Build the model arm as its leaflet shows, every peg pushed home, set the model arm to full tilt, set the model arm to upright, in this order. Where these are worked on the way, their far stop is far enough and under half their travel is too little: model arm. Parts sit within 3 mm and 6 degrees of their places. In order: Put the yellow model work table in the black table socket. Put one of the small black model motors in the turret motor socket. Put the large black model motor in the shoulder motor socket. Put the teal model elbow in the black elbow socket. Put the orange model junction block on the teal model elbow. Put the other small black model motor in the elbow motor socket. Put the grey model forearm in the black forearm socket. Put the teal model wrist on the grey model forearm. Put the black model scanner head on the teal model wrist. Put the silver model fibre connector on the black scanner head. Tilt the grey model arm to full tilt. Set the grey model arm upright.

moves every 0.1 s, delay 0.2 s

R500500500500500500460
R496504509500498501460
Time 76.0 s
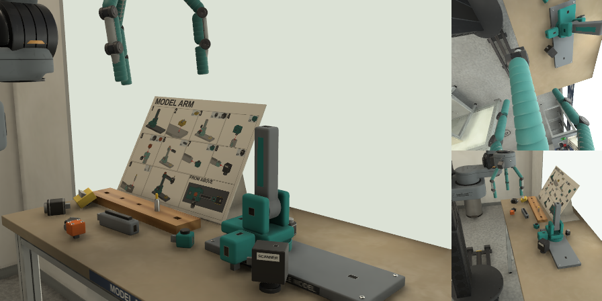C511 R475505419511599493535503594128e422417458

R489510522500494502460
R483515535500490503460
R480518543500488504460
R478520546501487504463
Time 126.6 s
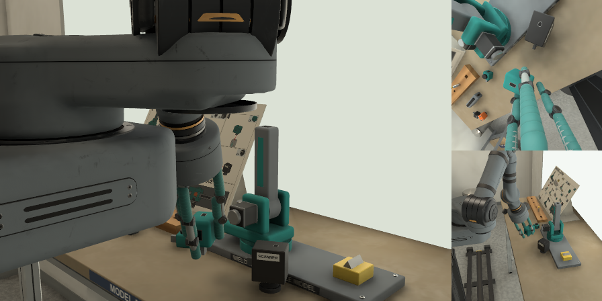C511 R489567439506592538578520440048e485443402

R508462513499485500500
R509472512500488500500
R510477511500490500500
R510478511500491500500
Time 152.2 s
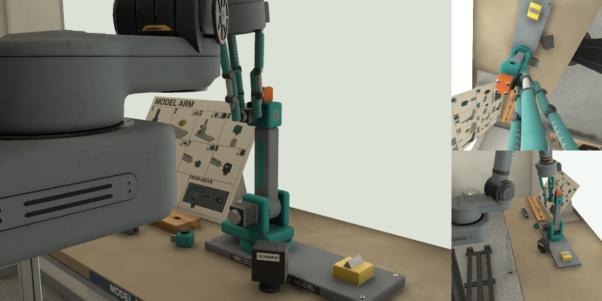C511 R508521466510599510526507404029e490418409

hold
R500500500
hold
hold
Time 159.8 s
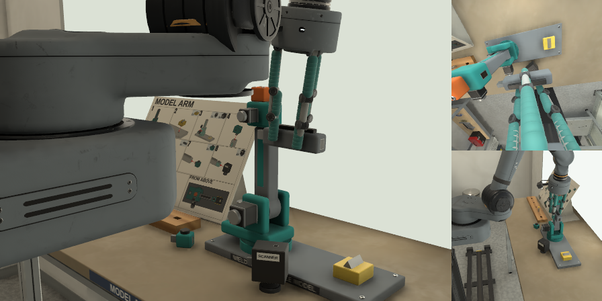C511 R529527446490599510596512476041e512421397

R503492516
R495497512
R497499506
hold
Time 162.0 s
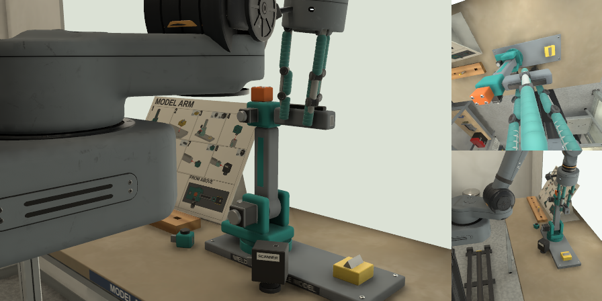C511 R532521456491599508596511475041e513423403

hold
R498499502
R501500499
R501499499
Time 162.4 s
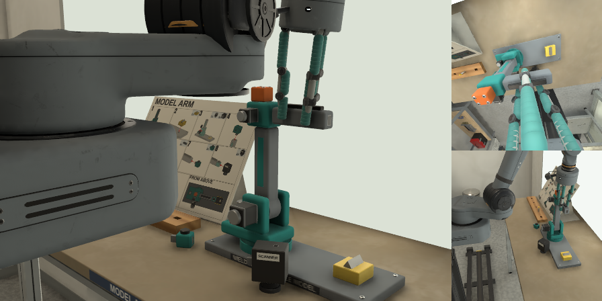C511 R531521457492599508596510474041e512423404

R501499499
hold
hold
R500499500500500500514
R500499500500500500510
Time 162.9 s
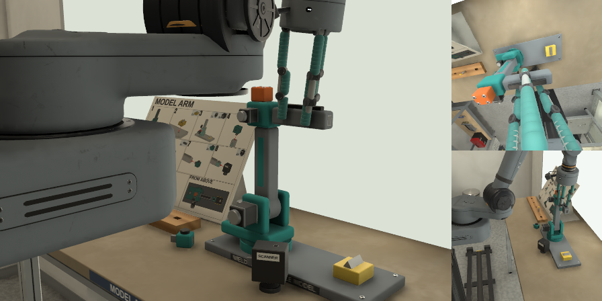C511 R531521457491599508596511475041e513423404

R500500501
hold
hold
R499500500
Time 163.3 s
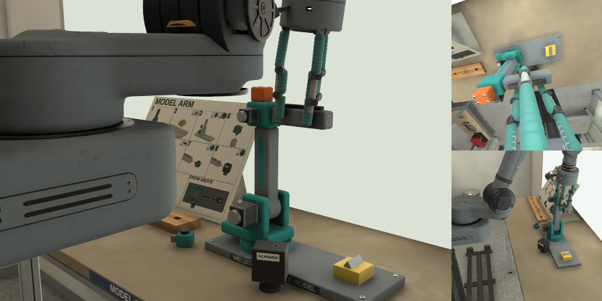C511 R531521457491599508596511475051e513423404

hold
hold
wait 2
R502486498
R501473496
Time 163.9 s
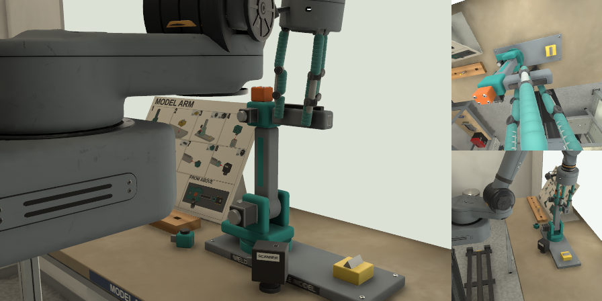C511 R531521457491599508596511475051e513423404

R491471491499496498500
R478479486497492496496
R465491483496487495500
R456502483495484494500
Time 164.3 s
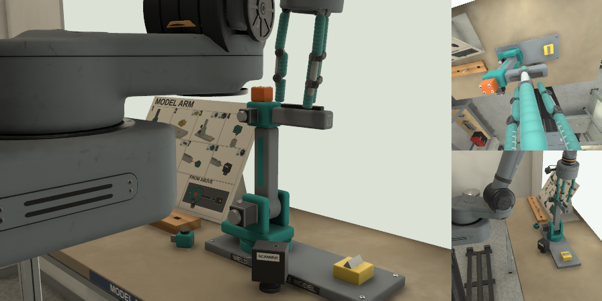C511 R530512455492599508597510477051e510421400

R454509485494483494500
R456512490494483494500e483498500
R458517496494484494500
R461523502494484494500
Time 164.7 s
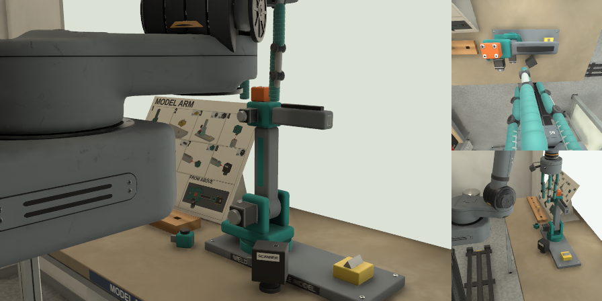C511 R514512448500600501600500498047e499417394

R464529511495484495500
R468533519495485495500
R475535525496487495500
R480536530497488496500
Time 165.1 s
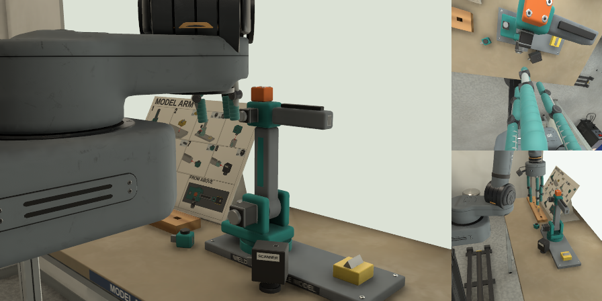C511 R497521449511599495597491522047e492418402

R483537531498488496500
R485538532498488496500
R485538532498488496500
R485538532497487496500
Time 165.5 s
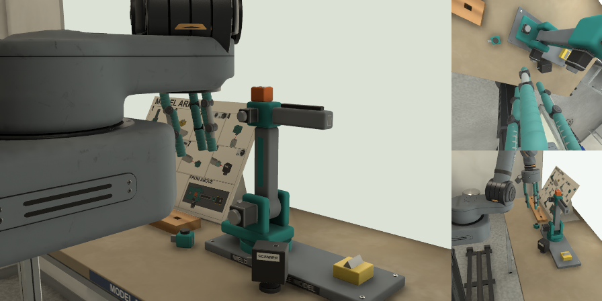C511 R487537461520598491590486541047e482426424

R486538532497486495500
R487539531498486495500
R487539531498485495500
R489538528497485495500
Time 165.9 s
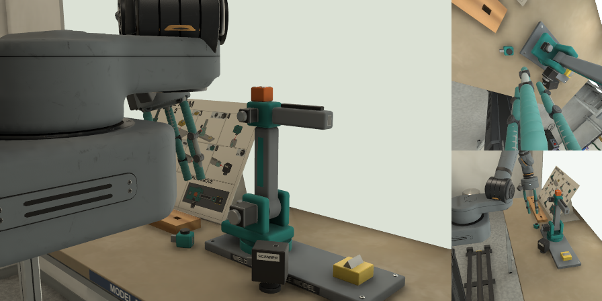C511 R480553474528595490580483558047e471440443

R496534519498489496500
R504528508500494498500
R506516502
hold
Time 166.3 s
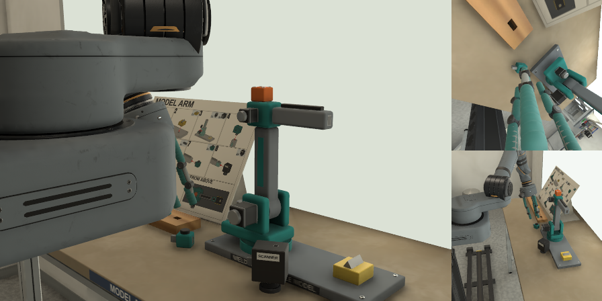C511 R476570485537592491565481573047e460457456

hold
hold
R505511499
R510522498501501500500
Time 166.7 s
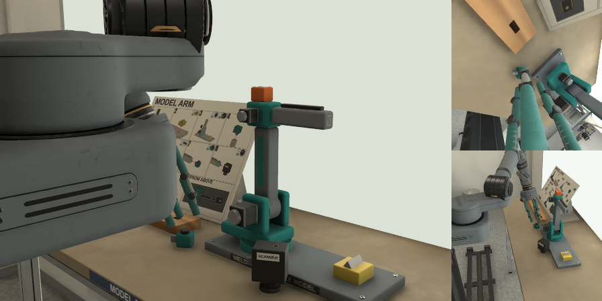C511 R477574486538592492564480574047e461460457

R511525498501501499500
R509522498
R505513498
R502504499
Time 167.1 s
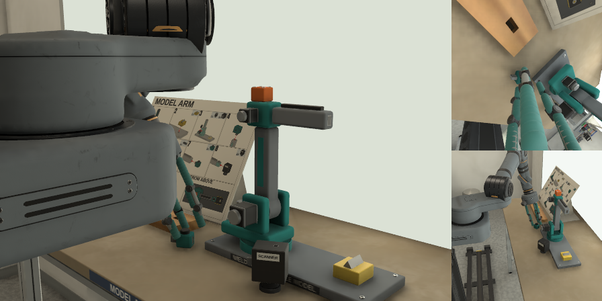C511 R480581485538592493564479574047e462465459

hold
R500500500500500500483
hold
hold
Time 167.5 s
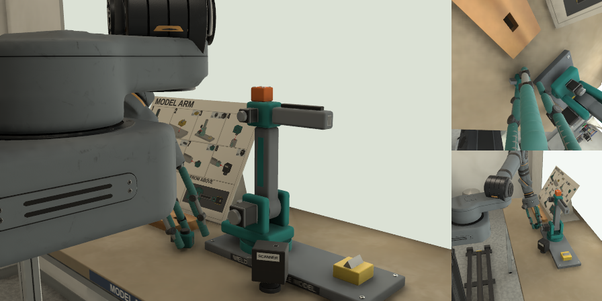C511 R482585485538592493564479574047e463468460

hold
hold
hold
hold
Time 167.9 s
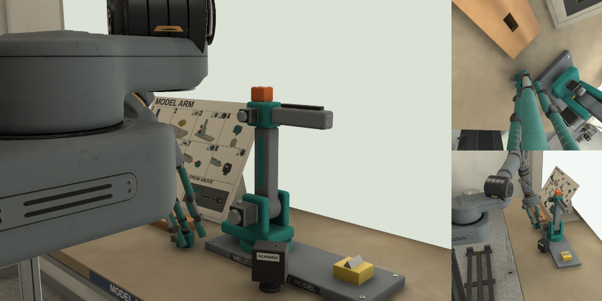C511 R482585485539592493564479574034e463468460

hold
R500487497500501500500
R499474490500502500500
R500472474500504500500
R501477459499506500500
R505478453499507500500
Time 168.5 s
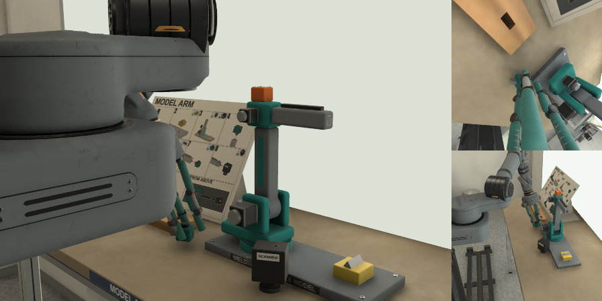C511 R481579483538592493565479573033e463462457

R509477453499508500500
R514477455498508500500
R518476457498508500500
R523475460498508500500
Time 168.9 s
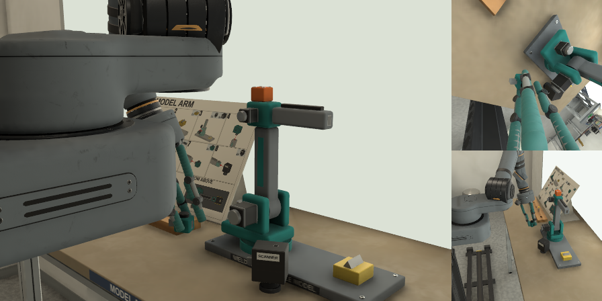C511 R483569465537592491571478567033e466449446

R528474463499507500500
R532475467499507500500
R535475471498506500500
R537475474498506500500
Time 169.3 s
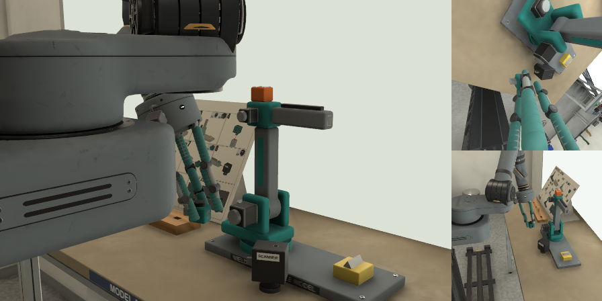C511 R493558448535592486578479559033e475437434

R539476477499506499500
R541476480499505499500
R542476482499505499500
R543476485500506499500
